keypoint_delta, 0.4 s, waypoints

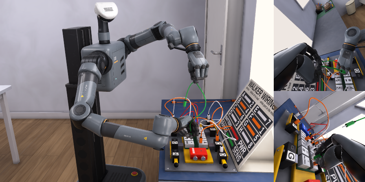R 216 537 1028, 54 82 19, 40 -45 79, 0, tips 15 39 122, 24 58 126, 6 47 122, -13 47 120. L 240 309 1064, 0 100 0, -29 0 96, 0, tips 17 -38 108, 24 -49 109, 6 -45 63, -14 -43 56. Base. Camera 623, -1 30 95, 100 5 0

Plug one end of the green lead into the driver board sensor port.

R509496502482511495483513496t507528487i498476489m500496498r500500500 L500500500499499504501499496t502489494i499510493m500500500r500500500 B500500500
